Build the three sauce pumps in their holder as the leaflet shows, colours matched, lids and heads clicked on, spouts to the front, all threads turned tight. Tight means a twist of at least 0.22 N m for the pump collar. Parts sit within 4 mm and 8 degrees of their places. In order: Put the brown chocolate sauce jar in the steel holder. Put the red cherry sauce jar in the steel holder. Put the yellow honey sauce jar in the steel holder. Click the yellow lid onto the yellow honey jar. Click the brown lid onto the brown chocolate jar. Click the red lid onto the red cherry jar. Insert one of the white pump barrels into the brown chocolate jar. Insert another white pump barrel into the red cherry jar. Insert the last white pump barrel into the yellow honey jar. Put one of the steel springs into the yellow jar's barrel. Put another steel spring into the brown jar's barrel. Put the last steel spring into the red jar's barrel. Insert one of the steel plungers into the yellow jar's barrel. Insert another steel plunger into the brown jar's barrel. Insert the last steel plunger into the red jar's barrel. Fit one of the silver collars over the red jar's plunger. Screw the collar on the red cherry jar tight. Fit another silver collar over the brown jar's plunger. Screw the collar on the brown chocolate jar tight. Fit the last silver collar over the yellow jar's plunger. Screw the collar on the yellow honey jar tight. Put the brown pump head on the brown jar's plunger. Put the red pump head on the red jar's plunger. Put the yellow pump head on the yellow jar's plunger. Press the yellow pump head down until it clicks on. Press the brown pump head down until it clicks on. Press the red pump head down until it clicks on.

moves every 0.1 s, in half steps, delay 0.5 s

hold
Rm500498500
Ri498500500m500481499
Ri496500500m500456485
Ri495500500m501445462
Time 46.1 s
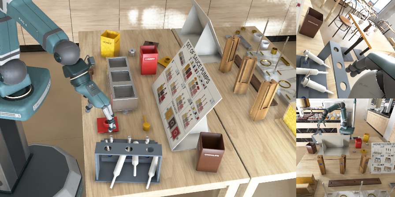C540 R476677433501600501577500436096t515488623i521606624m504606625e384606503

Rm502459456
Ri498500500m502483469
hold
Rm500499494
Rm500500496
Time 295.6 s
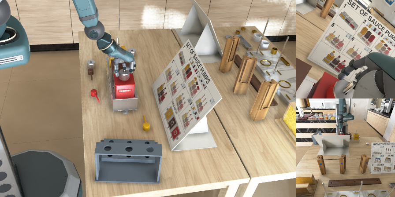C540 R491690519500600508600500496025t498519625i532573626m507545569e428556510

Rt510505500i494496499
Rt511505499i492496498
Rt513505499i491496498
Rt514506499i490496498
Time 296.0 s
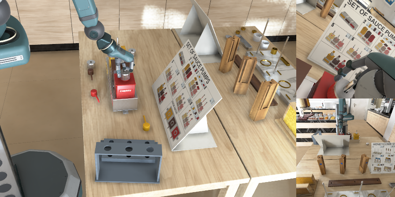C540 R491690519500600508600500496012t495527624i534565625m507545569e428556510

Rt514507498i490495498
Rt512509498i491493498
Rt509509498i493492499
Rt504499499i495501500
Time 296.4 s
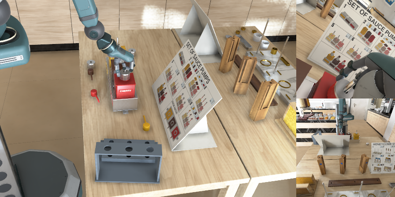C540 R491690519500600508600500496018t500524624i529568625m507545569e428556510

Rt501496500i497504500
Rt500495500i499504500
Rt495496500i504503500
Rt487500500i513500500
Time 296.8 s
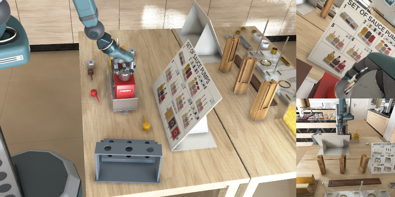C540 R491690519501600508600500496024t514520625i517573625m506545569e429556510

Rt480505500i519495500
Rt480509500i518491500
Rt489510500i510491500
Rt499511500i501490499
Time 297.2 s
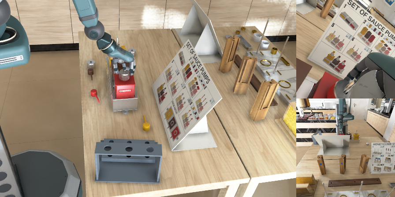C540 R491690519500600508600500496029t517517624i514577625m506545569e429556510

Rt506512500i495489498
Rt508511500i494490498
Rt509506501i495494499
Rt510505500i494495499
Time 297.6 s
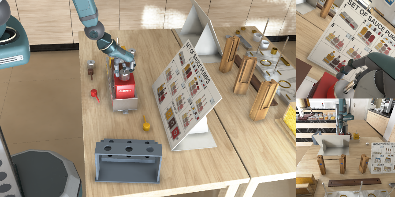C540 R491690519500600508600500496022t495521624i535572626m506545569e429556510

Rt511504500i492496499
Rt512505499i491496498
Rt513506499i490496498
Rt514507498i490495498
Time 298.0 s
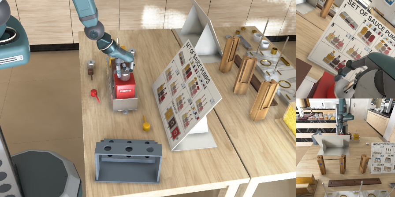C540 R491690519500600508600500496012t495528624i534565625m506545569e429556510

Rt514508498i491493498
Rt512509498i493492499
Ri496491499
Rt503498500i497502500
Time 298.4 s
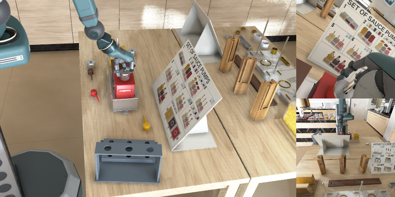C540 R491690519500600508600500496020t501522625i527570626m506545569e429556510

Rt501496500i498505500
Rt498496500i501504500
Rt491498500i509502500
Rt482503500i517497500
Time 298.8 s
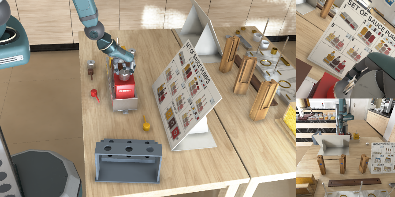C540 R491690519501600508600500496024t515520625i516574626m506545569e429556510

R500502500t479508500i519492500
Rt485510499i514491499
Rt495510499i504491499
Rt504511500i497490499
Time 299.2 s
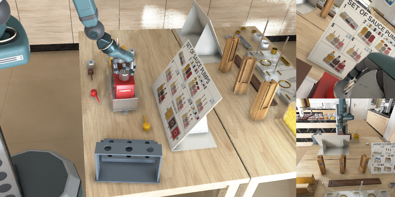C540 R491690519500600508600500496030t516516625i515578626m506545569e429556510

Rt508511500i494489498
Rt509507501i495493499
Rt509506501i495495499
Rt510505500i493496499
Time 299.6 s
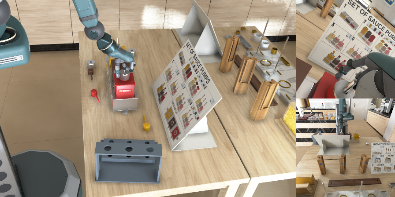C540 R491690519500600508600500496019t493524624i536570625m506545569e429557510

Rt512505499i492496498
R502500499t514505499i491496498
Rt514506498i490495498
Rt514507498i490494498
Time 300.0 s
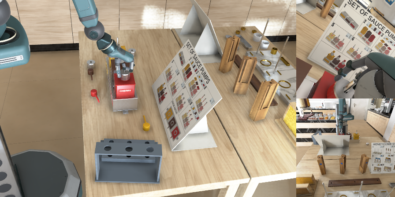C540 R491690519500600508600500496013t495527624i533565625m506545569e429557510

Rt512509498i491493498
Rt510510498
Rt505500500i497502500
Rt503497500i499505501
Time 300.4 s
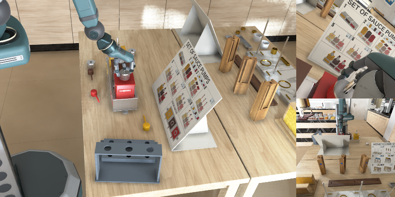C540 R491690519500600508600500496022t505521625i524571625m506545569e429557510

Rt501496500
R500500500t494497500i505503500
Rt485501500i514499500
Rt479506500i519494500
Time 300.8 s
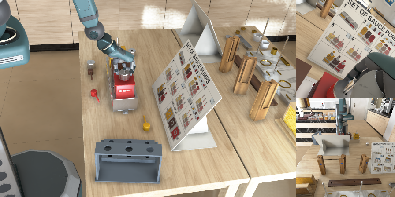C540 R491690519501600508600500496025t516519624i514574625m507545569e429557510

Rt482510499i517491500
Rt491510499i508491499
Rt501511500i500490499
Rt507511500i495489498
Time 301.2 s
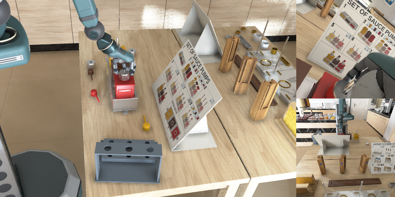C540 R491690519500600508600500496031t513516625i517578626m507545569e429557510

Rt509508501i494492499
hold
Rt510505500i494496498
Rt511505499i493496498
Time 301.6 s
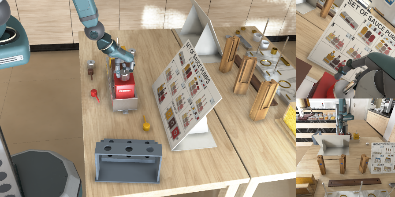C540 R491690519500600508600500496017t493525624i536568625m507545569e429557510

Rt513505499i491497498
Rt514506499i490496499
Rt514507498i490495498
Rt513508498i491493498
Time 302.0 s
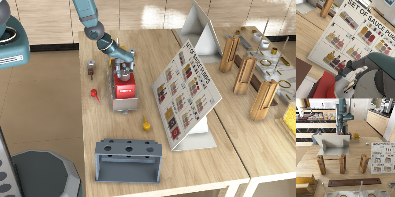C540 R491690519500600508600500496014t496527625i533566626m507545569e429557510

Rt510509498i493492499
Rt505500500i495501500
Rt502497500i497503500
Rt500495500i498505500
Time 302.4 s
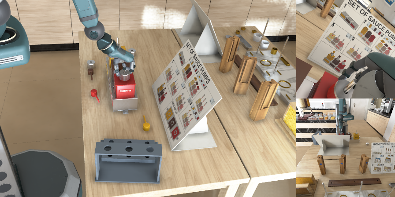C540 R491690519500600508600500496022t506521625i524572626m507545569e429557510

Rt496496500i502503500
Rt489499500i511501500
Rt481505500i518495500
Rt480509500i519491500
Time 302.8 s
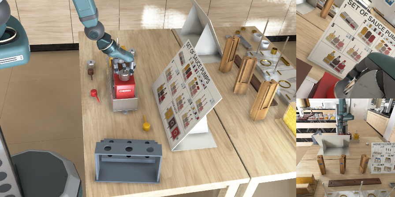C540 R491690519501600508600500496025t517520625i515575626m506545569e429557510

Rt487510499i512491499
Rt497510500i503491499
Rt505511500i496490499
Rt508511500i494490499
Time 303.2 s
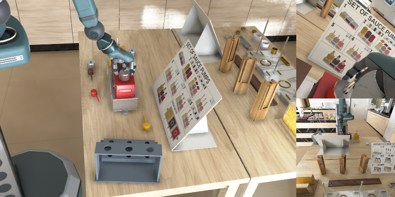C540 R491690519500600508600500496029t506517625i525577626m506545569e429557510

Rt509507500i495494499
Rt509505500i494495498
Rt511505500i493496498
Rt512505499i492496498
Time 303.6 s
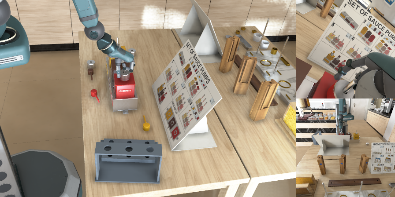C540 R491690519500600508600500496015t494526624i535567625m506545569e429557510

Rt514505499i491496499
Rt514506499i490495499
Rt513508498i490494498
Rt512510498i492493498
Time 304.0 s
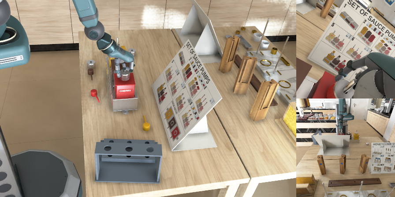C540 R491690519500600508600500496015t497526624i532567625m506545569e429557510

Rt509511498
Rt504499499i497502500
Rt502496499i498505500
Rt499496500i499504500
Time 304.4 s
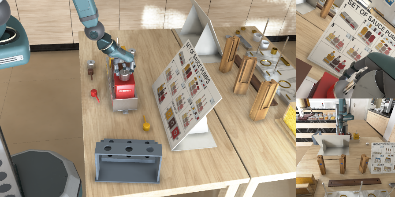C540 R491690519501600508600500496023t508520625i522572626m506545569e429557510

R502502499t492498500i507502500
Rt483502500i515498500
Rt479507500i520493500
Rt484510500i516491500
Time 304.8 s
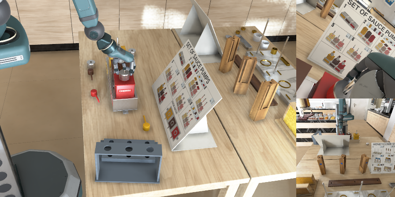C540 R491690519501600508600500496026t517519624i514575625m506545569e429557510

Rt494510500i507491500
Rt503511500i498490499
Rt507512500i493489498
R500500500t509508501
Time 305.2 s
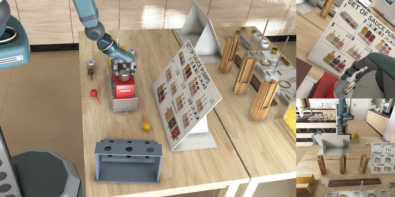C540 R491690519500600508600500496029t505517624i525577625m506545569e429557510

Ri495494499
Rt510505500i494495499
Rt512504499i492496498
Rt513504499i490496498
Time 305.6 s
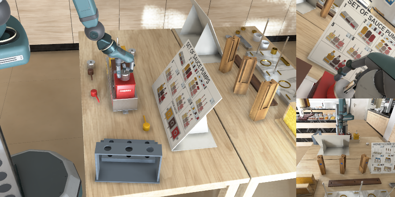C540 R491690519500600508600500496013t494527624i535565625m506545569e429557510

Rt514505498i490496498
Rt514507498i490494498
Rt513509498i492493498
Rt510510498i494492499
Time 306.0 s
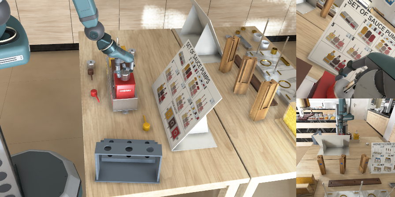C540 R491690519500600508600500496015t498526625i531567626m506545569e429557510

Rt505500500i496501500
Rt503497500i498504500
Rt502496500i499505500
Rt497497500i504503500
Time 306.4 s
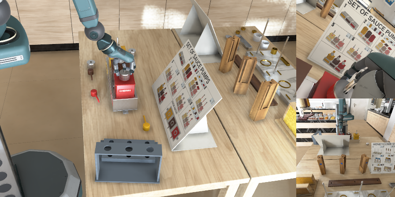C540 R491691519501600508600500496024t510520624i519573625m506545569e429557510

Rt487500500i512500500
Rt480505500i519494500
Rt480509499i518491500
Rt489510500i510491500
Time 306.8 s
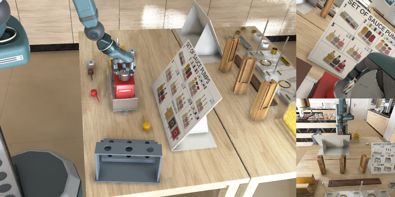C540 R491691519500600508600500496028t516518624i514576625m507545569e429557510

Rt499511500i501491499
Rt506512500i495490498
Rt508511500i494490498
Rt509506500i495493499
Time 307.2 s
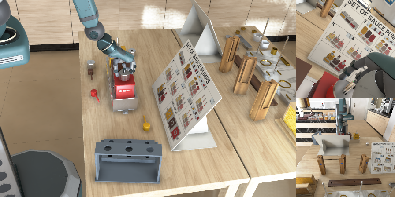C540 R491690519500600508600500496027t501518625i530575626m507545569e429557510

Rt510505500i494495499
Rt511504500i492496499
Rt512505499i491496498
Rt513506499i490496498
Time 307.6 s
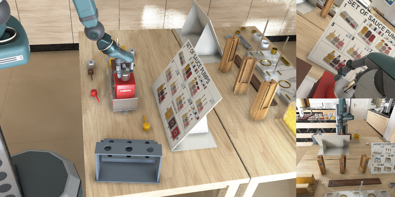C540 R491691519500600508600500496012t494528624i534566625m507545569e429557510

Rt514507498i490495498
Rt514508498i491494498
Rt512510498i493492499
hold
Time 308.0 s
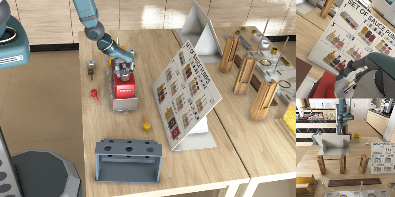C540 R491691519500600508600500496018t499524624i530568626m507545569e429557510

Rt502498500i497503500
Rt500496500i498505500
Rt498496500i501505500
Rt490498500i508502500
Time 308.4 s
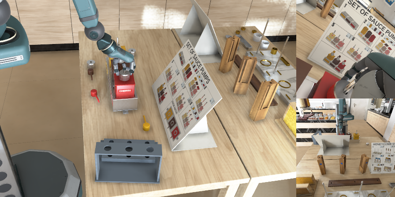C540 R491691519500600508600500496024t514520624i517573625m507545569e429557510

Rt482503500i517497500
Rt479508500i520492500
Rt485510499i514491499
Rt495510499i504490499
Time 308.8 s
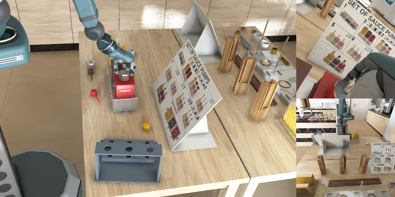C540 R491691519500600508600500496028t517517625i514577626m507545569e429557510

Rt504511500i497490499
Rt508511500i494490499
Rt509507501
Rt509506501i494495499
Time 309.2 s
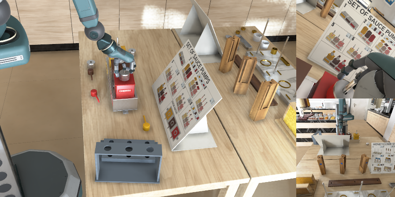C540 R491691519500600508600500496024t496520625i533573626m507545569e429557510

Rt510505500i493496498
Rt512505499i492496498
Rt514505499i491496498
Rt514506498i490495498
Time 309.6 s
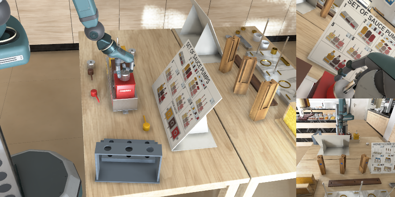C540 R491691519500600508600500496012t495528624i534565625m507545569e429557510

Rt514508498i490494498
Rt513509498i492493498
Rt511510499i495492499
Rt506500500i497501500
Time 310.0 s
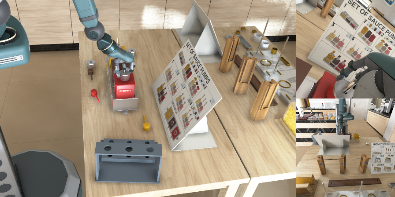C540 R491691519500600508600500496018t500523624i528569625m507545569e429557510

Rt503497500i498504501
R500502500t501496500i499504500
Rt494497500i505503500
Rt485501500i514499500
